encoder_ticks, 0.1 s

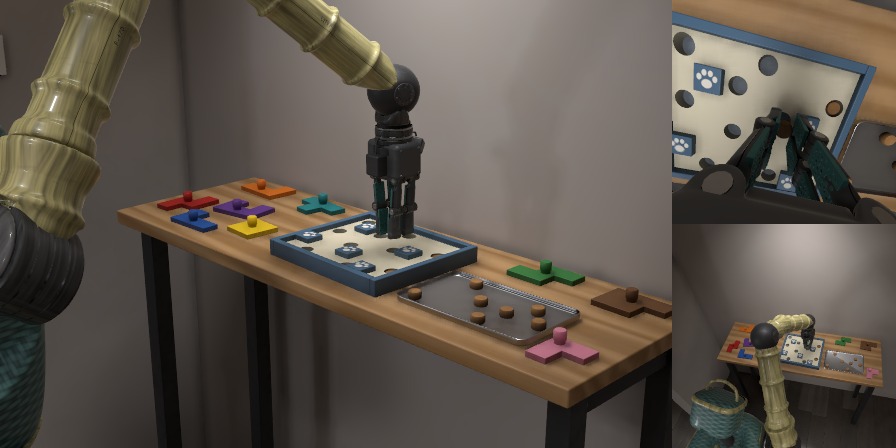R joints 146 -12 -18 102 25 -50 -13, 746 -283 68, 1 -1 -100, -20 -98 1, 19. Torso joints 480. Base. Camera -530 -1276 597, 71 63 -31, 66 -75 -1
3706,1913,1846,3205,2332,1482,1895,19,480,0,0,2048

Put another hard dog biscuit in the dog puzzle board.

3706,1915,1849,3205,2334,1482,1896,14,480,0,0,2048
